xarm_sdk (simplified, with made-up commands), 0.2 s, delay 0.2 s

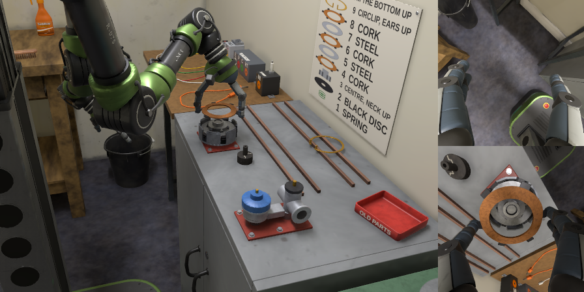R 427 83 996, 0 1 -100, -82 57 1, 109, tips 0 -61 145, 12 61 148, -12 69 147. L 145 509 738, 33 33 -88, 63 -77 -5, 126, tips 0 75 145, 12 -74 147, -12 -74 147. Base. Camera 101 -938 1500, 26 82 -50, 96 -29 2
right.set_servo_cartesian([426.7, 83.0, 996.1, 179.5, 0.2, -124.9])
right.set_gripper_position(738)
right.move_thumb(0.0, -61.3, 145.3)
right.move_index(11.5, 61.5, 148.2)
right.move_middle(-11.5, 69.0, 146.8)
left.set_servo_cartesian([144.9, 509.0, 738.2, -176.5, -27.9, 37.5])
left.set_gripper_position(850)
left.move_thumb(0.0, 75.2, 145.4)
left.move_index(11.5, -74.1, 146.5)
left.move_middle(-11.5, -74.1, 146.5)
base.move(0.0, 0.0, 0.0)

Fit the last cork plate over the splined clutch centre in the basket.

right.set_servo_cartesian([424.0, 80.4, 982.2, 179.6, -0.3, -125.9])
right.set_gripper_position(639)
right.move_thumb(0.0, -59.1, 145.7)
right.move_index(11.5, 57.3, 149.0)
right.move_middle(-11.5, 68.9, 146.8)
left.set_servo_cartesian([145.3, 509.2, 738.0, -176.5, -27.9, 37.5])
